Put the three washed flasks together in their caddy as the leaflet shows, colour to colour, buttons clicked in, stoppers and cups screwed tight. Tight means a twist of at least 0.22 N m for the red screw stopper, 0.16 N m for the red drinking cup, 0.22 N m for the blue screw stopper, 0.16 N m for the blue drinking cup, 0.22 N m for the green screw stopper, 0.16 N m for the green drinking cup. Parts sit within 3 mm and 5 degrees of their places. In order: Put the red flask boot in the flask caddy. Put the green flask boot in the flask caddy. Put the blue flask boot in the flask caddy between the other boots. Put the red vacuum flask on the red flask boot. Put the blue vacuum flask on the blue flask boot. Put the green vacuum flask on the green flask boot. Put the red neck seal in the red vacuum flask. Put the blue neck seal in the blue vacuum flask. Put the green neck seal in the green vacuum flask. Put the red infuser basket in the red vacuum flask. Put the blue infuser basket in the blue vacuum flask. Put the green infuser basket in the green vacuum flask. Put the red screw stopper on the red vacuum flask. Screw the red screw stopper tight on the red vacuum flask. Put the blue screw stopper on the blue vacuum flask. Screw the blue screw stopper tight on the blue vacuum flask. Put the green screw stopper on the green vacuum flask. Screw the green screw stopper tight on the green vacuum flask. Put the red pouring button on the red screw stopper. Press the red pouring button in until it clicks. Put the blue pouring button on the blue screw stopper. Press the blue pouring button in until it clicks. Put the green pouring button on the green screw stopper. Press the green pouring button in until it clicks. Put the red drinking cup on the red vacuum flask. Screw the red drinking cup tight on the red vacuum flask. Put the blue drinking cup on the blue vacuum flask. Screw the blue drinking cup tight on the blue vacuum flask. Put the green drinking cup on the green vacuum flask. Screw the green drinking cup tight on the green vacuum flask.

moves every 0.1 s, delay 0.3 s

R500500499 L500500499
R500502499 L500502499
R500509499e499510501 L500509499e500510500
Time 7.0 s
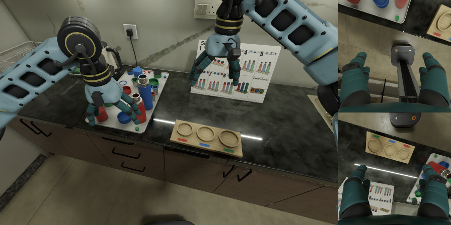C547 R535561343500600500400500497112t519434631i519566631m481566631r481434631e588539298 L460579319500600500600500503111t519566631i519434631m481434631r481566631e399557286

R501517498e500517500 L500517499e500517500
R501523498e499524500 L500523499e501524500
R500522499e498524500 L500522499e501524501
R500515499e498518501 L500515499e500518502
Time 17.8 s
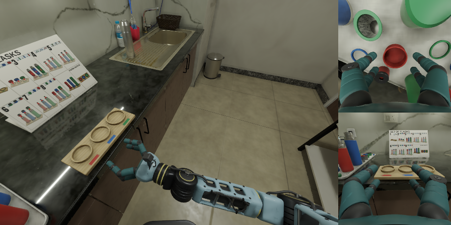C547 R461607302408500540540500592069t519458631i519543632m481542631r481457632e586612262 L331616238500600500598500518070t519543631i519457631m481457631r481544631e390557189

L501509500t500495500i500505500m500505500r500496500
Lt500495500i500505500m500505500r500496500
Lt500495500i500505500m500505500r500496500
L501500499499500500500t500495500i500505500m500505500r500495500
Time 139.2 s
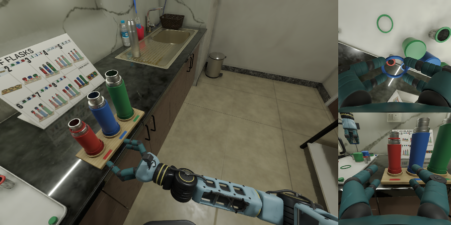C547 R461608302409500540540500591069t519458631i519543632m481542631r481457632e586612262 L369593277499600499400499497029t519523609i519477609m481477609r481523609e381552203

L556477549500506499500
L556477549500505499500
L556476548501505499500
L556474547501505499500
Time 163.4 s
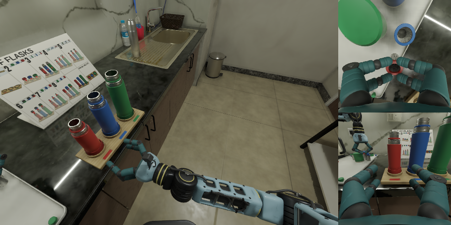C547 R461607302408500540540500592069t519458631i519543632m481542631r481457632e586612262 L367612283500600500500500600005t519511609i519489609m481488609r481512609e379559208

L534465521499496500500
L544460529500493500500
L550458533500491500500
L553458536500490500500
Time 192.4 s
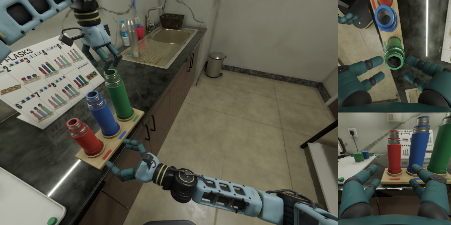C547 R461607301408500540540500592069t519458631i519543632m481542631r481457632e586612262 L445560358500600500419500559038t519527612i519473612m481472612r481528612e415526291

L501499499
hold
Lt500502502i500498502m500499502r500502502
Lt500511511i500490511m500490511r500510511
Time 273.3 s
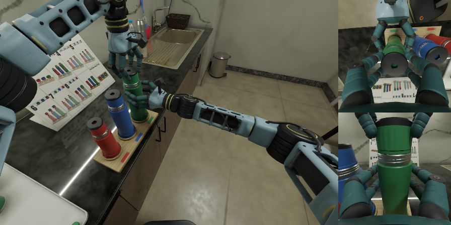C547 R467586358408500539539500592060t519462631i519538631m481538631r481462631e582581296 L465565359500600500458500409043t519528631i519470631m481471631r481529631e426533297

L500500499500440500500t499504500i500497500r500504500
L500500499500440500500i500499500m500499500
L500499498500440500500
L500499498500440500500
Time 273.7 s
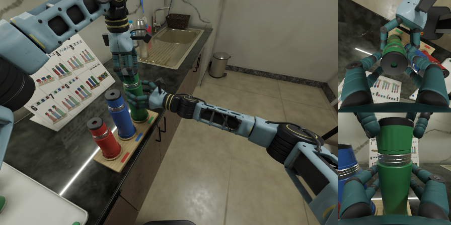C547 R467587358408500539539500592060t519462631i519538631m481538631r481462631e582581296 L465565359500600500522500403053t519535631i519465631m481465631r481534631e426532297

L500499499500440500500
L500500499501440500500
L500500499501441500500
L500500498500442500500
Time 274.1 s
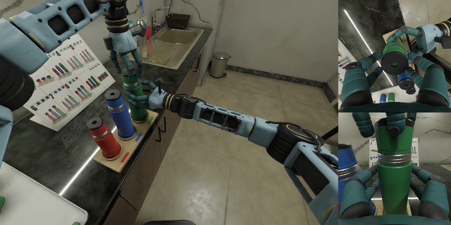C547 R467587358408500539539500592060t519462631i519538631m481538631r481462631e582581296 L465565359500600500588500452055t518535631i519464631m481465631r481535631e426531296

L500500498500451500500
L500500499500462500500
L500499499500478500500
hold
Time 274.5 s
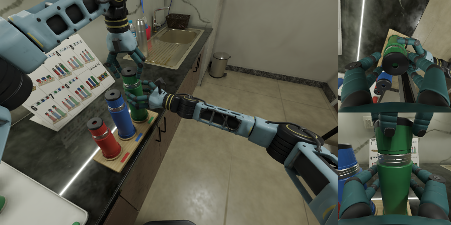C547 R467587358408500539539500592060t519462631i519538631m481538631r481462631e582581296 L465565359500600500598500521055t518535631i519464631m481465631r481535631e426531296

hold
hold
Lt500495500i500505500m500505500r500495500
hold
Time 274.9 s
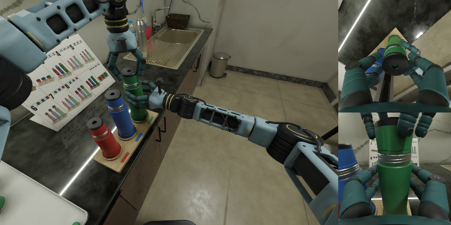C547 R467587358408500539539500592060t519462631i519538631m481538631r481462631e582581296 L465565359500600500592500540055t518535631i519464631m481465631r481535631e426531296

Lt500495500i500505500m500505500
Lt500495500i500505500m500505500r500495500
Lt500495500i500505500m500505500r500500501
Lt500501500i500505500m500505500r500501500
L500500498500503500500t500499500i500502500m500502500r500498500
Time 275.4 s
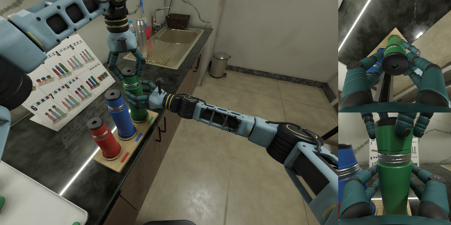C547 R466587358408500539539500592060t519462631i519538631m481538631r481462631e582581296 L465565359500600500592500539043t518530631i519470631m481471631r481531631e426531296

L500501498500521500500t500493499i500510498m500510498r500488498
L500501499500541500500t500486497i500517495m500517495r500478495
L500501499500555500500t500483495i500523492m500523492r500475492
L500501499500559500500
L500500498500560500500t500485496
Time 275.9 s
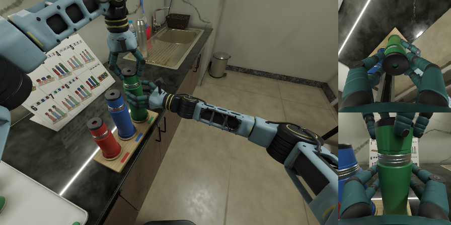C547 R467587358408500539539500592060t519462631i519538631m481538631r481462631e582581296 L465565359500600500598500518040t519529631i519472631m481473631r481529631e426531296

L499500498500560500500r500478493
L499500498500561500500i500523493e501500500
L500500498500559500500
L500500498500550500500
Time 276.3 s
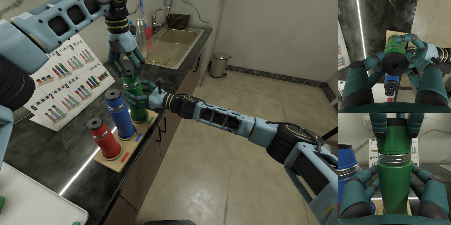C547 R467587358408500539539500592060t519462631i519538631m481538631r481462631e582581296 L465565359500600500584500446038t519528630i519473631m481473631r481528631e426532296

L500500499500538500500
R500499499500500500500 L500500499500523500500
R500499499
hold
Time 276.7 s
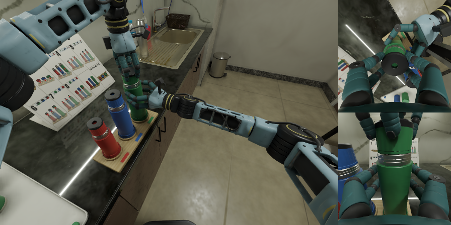C547 R467586358408500539539500592060t519462631i519538631m481538631r481462631e582581295 L465565359500600500540500409038t520527630i519473631m481474631r481528631e426532296

hold
L500499498t499490498i500518495m500516496r500483496
L500497498t499497500i500506499m500505499r500494499
L500492498t500501500i500499500m500499500r500501500
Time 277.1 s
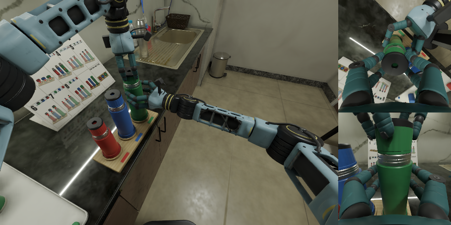C547 R467586358409500541541500591060t519462631i519538631m481538631r481462631e582581295 L465565359500600500529500404038t521527630i519472631m481474630r481528631e426532296

L500486498t500503500i500497500m500497500r500503500
L500481498t500505500i500496500m500495500r500505500
L500480497t499508500i500492500m500491500r500508500
L500487498500501500500t498507500i500494500m500492500
Lt498504500m500495500r500504500
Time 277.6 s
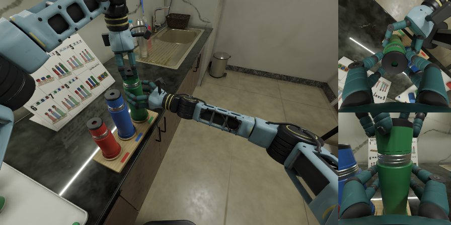C547 R467586358408500540540500592060t519462631i519538631m481538631r481462631e582581295 L465562359500600500528500404043t521529631i519470631m481471631r481530631e428530296

hold
L500499498
hold
hold
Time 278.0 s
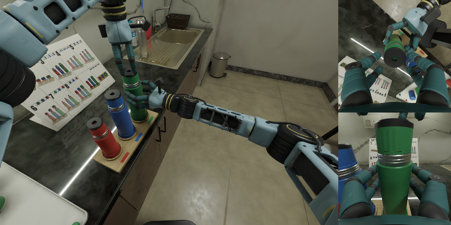C547 R467586358408500539539500592060t519462631i519538631m481538631r481462631e582581295 L465558359500600500527500404056t519536631i519464631m481464631r481536631e429529296

hold
R501500499t500513499i500480497m500480497r500520497 L492497495t500488500i500512500m500512500r500488500
R502500498t500499500i500499500m500501500r500501500 L483494491e484495494
R506502496t500498500i500502500m500502500r500498500 L468494484500496500500t500488500i500512500m500512500r500488500e467492487
R511504493t500496500i500504500m500504500r500496500 L455497478500492500500t500498500i500505499m500505499r500495499e455490479
R520508490t500491500i500509500m500509500r500491500 L445501473500487500500t500493498i500512496m500512497r500488497e447495474
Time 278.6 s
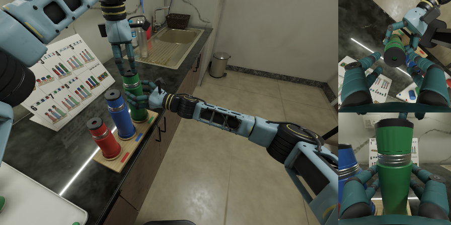C547 R467586358408500539539500592062t519461631i519539631m481539631r481461631e582581295 L463557357500600500526500404042t519528631i519470632m481471631r481530631e426528295

R526510488t500490500i500510500m500510500r500490500 L440505469499482499500t500498500i500505499m500504499r500496499
R529511486t500494500i500507500m500507500r500493500 L439509468499478499500t500493498i500511497m500510497r500489497
R528510487i500503500m500503500r500498500 L439513467499474500500t500500501i500500501m500500501r500500501
R523508489 L440516466499471500500t500502501i500496502m500496502r500504502
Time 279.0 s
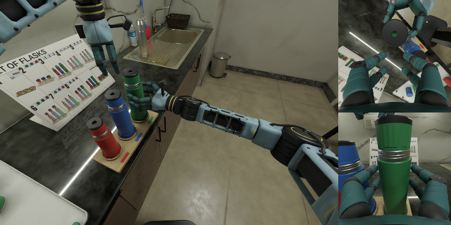C547 R473589355408500539539500592077t519453631i519546631m481546631r481454631e588582292 L445557349500600501540501408024t519521630i519481629m481481629r481519630e408526286

R517506492 L441519466499468500500i500494502r500506502
R509503495 L441520466499466500500
L441521466499465500500
Rm500499500 L441520466499465500500
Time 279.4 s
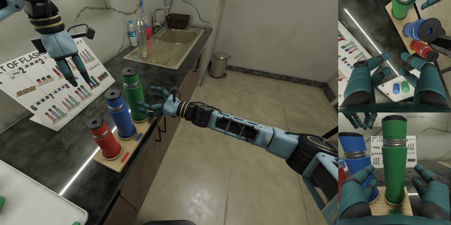C547 R482592352408500539539500592082t519451631i519549631m481549631r481451631e595584287 L423563337501600501569500427026t519522631i519480631m481480631r481520631e390532272

R501500499 L442520466499464501500
L442519467499464501500
L441519467499464501500
L441519467499464500500
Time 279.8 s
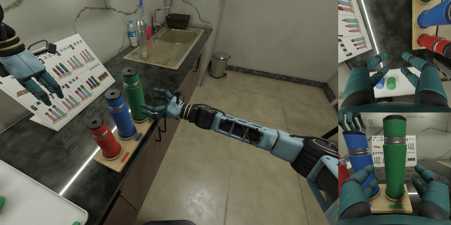C547 R483593351408500539539500592082t519451631i519549631m481549631r481451631e596584287 L402570326501600501593500463028t519523631i519478631m481478631r481522631e379540256

L440520467499464501500
L440520468499464501500
L441520468499465501500
L442521467500466501500
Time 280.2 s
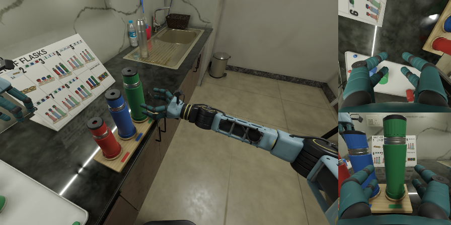C547 R483593351408500539539500592082t519451631i519549631m481548631r481451631e596584287 L384577316501600501600499501028t519523631i519478631m481478631r481522631e374548242

L442521466501466502500
Re499499501 L442522465504468504500e502518470
L443522464509469508500
L445522463515472515500
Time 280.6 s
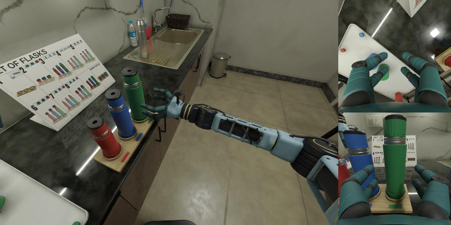C547 R483593351408500539539500592082t519451631i519549631m481548631r481451631e596584287 L360585303501600501588499548029t519523631i519478631m481478631r481522631e374554231

L446521461519474522500
L448520460520477526500e522530444
L450519461518479526500e525528450
L454519465513484521500e521520464
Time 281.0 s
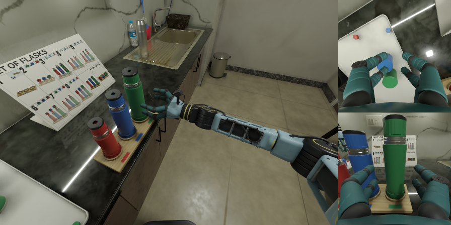C547 R483593351408500539539500592082t519451631i519549631m481548631r481451631e597584287 L342593292488599512568499573029t519523631i519478631m481478631r481522631e377562215

L459518470508490514500e516513476
L469516477504495508500e509508488
L479516485
L485517493
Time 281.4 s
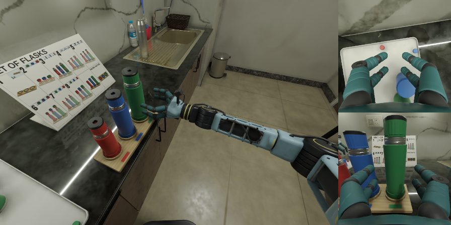C547 R483593352408500539539500592082t519451631i519549631m481548631r481451631e596584287 L323600280458587524549500587029t519523631i519478631m481478631r481522631e384570201

L488519500
L488521505
L488522506e495502510
L488522506
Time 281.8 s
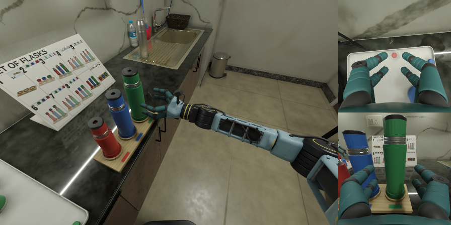C547 R483593352408500539539500592082t519451631i519549631m481548631r481451631e596584287 L315607275453585525547500588029t519523631i519478631m481478631r481522631e385571200

L489520505
L493514503
L497506501
hold
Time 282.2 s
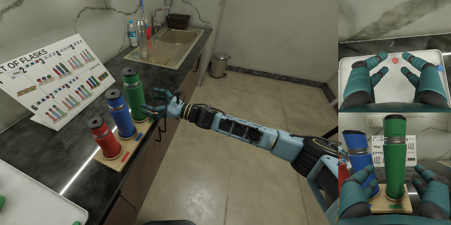C547 R483593352408500539539500592082t519451631i519549631m481548631r481451631e596584287 L310616278453585525547500588029t519523631i519478631m481478631r481522631e383571204

hold
hold
hold
hold
L502498500
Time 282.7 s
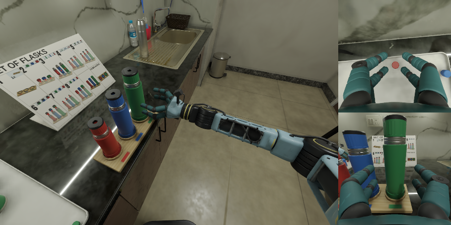C547 R483593352408500539539500592082t519451631i519549631m481548631r481451631e596584287 L309617278453585525547500588029t519523631i519478631m481478631r481522631e383571205

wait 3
L497505502
L494511504
L494512504
L497507503
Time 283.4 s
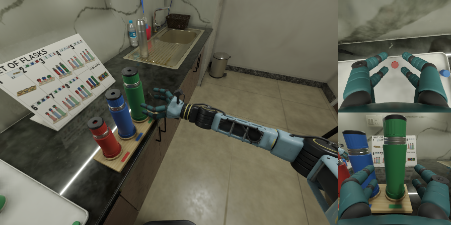C547 R483593352408500539539500592082t519451631i519549631m481548631r481451631e596584287 L309617279453585525547500588029t519523631i519478631m481478631r481522631e383571205

L499503500500499500500
hold
L501499499
hold
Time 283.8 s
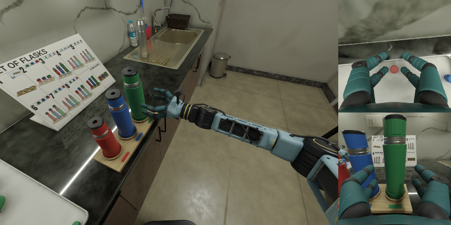C547 R483593352408500539539500592082t519451631i519549631m481548631r481451631e597584287 L307621280453585525547500589029t519523631i519478631m481478631r481522631e382570207

hold
Lt500495500i500505500m500505500r500495500
hold
Lt500495500i500505500m500505500r500495500
Lt500495500i500505500m500505500r500495500
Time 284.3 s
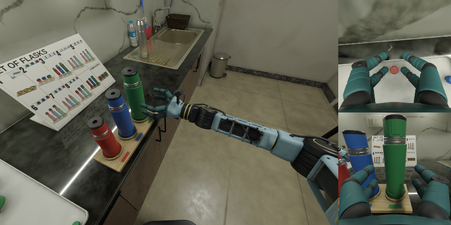C547 R483593352408500539539500592082t519451631i519549631m481548631r481451631e596584287 L307621280453585524546500589025t519521631i519480631m481480631r481521631e381570207

Lt500495500i500505500m500505500r500495500
Lt500495500i500505500m500505500r500495500
Lt500495500i500505500m500501500r500500499
Lt500495500i500505500m500500499r500500499
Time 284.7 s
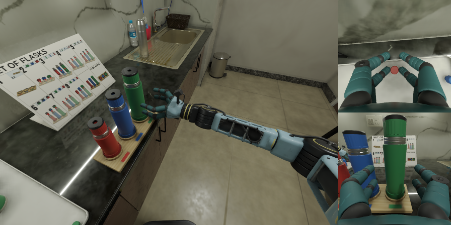C547 R483593352408500539539500592082t519451631i519549631m481548631r481451631e596584287 L307621280453585524546500589013t519515631i519485631m481484632r481516631e381570207

Lt500495500i500505500m500500499
Lt500495500i500505500
Lt500495500i500505500r500500501
Lt500499500i500501500m500502500r500499500
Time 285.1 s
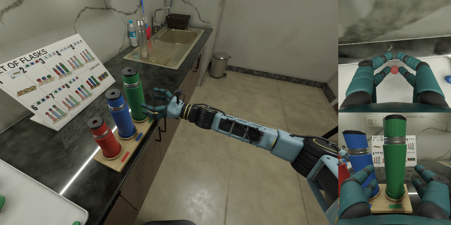C547 R483593352408500539539500592082t519451631i519549631m481548631r481451631e596584287 L307621280453585524546500589003t519510631i519490631m481484631r481517631e381570207

Lt500497498i500505497m500507498r500494498
Lt500496497i500507496m500509497r500491497
L503497499t500495498i500508496m500510497r500490497
L506495499500501500500
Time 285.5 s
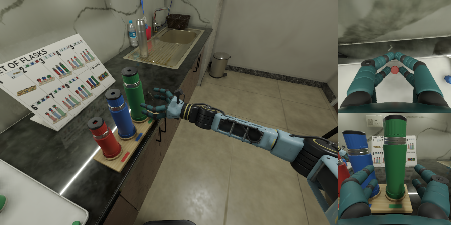C547 R483593352408500539539500592082t519451631i519549631m481548631r481451631e596584287 L307621280453585524546500589000t519506631i519493631m481485631r481516631e381570207

L511494498e505506494
L517495497e506506491
L522497497e507506489
L523500497
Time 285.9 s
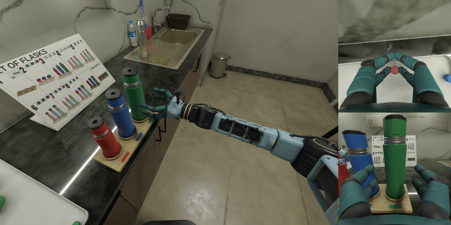C547 R483593352408500539539500592082t519451631i519549631m481548631r481451631e596584287 L309620280453585524547500589000t519506631i519494630m481485631r481516631e382571206

L520501497
L515504497
L509504498
hold
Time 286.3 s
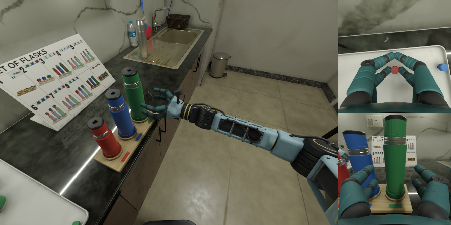C547 R483593352408500539539500592082t519451631i519549631m481548631r481451631e596584287 L317620279453585525547500588000t519506631i519494630m481485631r481516631e385572202

L502500500
hold
hold
hold
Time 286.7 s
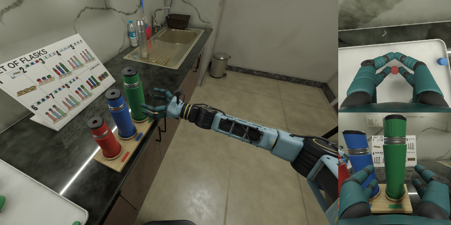C547 R483593352408500539539500592082t519451631i519549631m481548631r481451631e596584287 L318621279453585525547500588000t519506631i519494630m481485631r481516631e385573201

Lt500498498i500505498m500508497r500493497
Lt500505500i500497500m500501499r500498499
Lt500514501i500487501m500495500r500505500
Lt500516501i500484501m500492500r500507500
Lm500492500r500507500
Lm500495500r500504500
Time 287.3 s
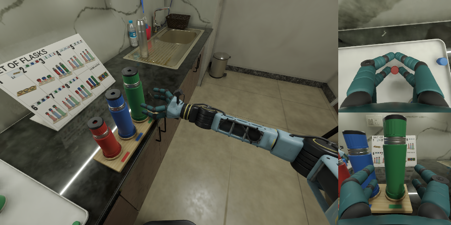C547 R483593352408500539539500592082t519451631i519549631m481548631r481451631e596584287 L318621279453585525547500588009t519514631i519488631m481483631r481517631e385573201

Lm500498500
hold
hold
hold
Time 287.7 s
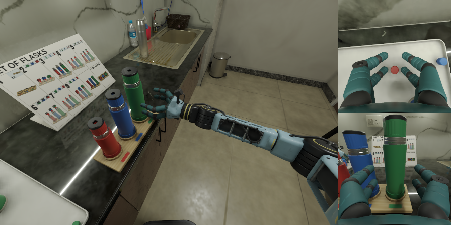C547 R483593352408500539539500592082t519451631i519549631m481548631r481451631e596584287 L318621279453585525547500588029t519523631i519478631m481477631r481523631e385573201

hold
L501498499
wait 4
L502497498
L504494497
L506491496
L507488496
L506488496498500495500
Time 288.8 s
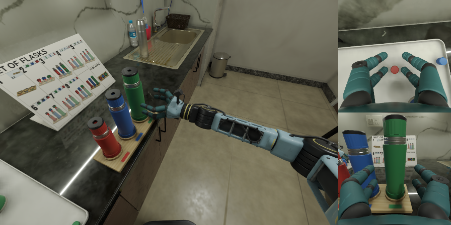C547 R483593352408500539539500592082t519451631i519549631m481548631r481451631e596584287 L319620279453585525547500588029t519523631i519478631m481477631r481523631e386573200

L503489497493500486500e489492516
L500490500489500479500e480486532
L499491502487500475500e476480542
L499491502486500474500e477476547
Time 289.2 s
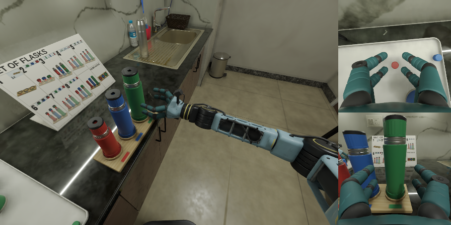C547 R483593352408500539539500592082t519451631i519549631m481548631r481451631e596584287 L320617278459588522547500588029t519523631i519478631m481477631r481523631e385571201

L500491501486500474500e480474551
L500491500488500479500e486478546
L500494500493500488500
L501496499
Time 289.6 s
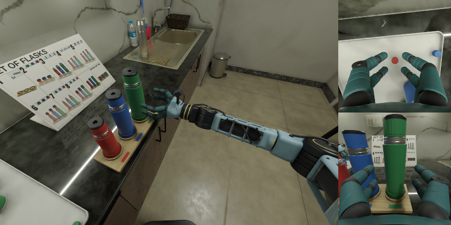C547 R483593352408500539539500592082t519451631i519549631m481548631r481451631e596584287 L320615278490599506547499588029t519523631i519478631m481477631r481523631e377564217

hold
hold
hold
L503495498
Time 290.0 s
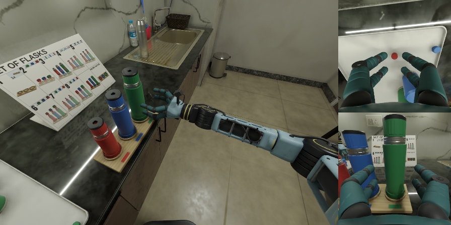C547 R483593352408500539539500592082t519451631i519549631m481548631r481451631e596584287 L321613278501600500547500588029t519523631i519478631m481477631r481523631e375560224

L505491497
L509491495
L511495493
hold
